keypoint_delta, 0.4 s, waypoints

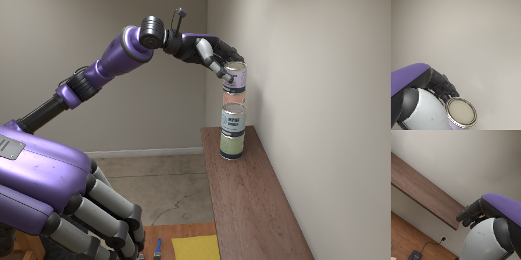R -205 402 307, 0 100 0, 100 0 7, 168, tips 26 -19 216, 37 182 218, 7 183 219, -22 184 213, -49 181 180. L 147 409 1075, 74 57 -36, -44 0 -90, 106, tips 26 -16 218, 37 -148 219, 7 -148 220, -22 -149 213, -48 -152 191. Camera 684, 0 53 85, 100 0 0

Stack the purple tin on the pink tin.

R500500500t500500500m500500500r500500500 L436463522498500493504500507t500505500i500495500m500495500r500495500l500498500
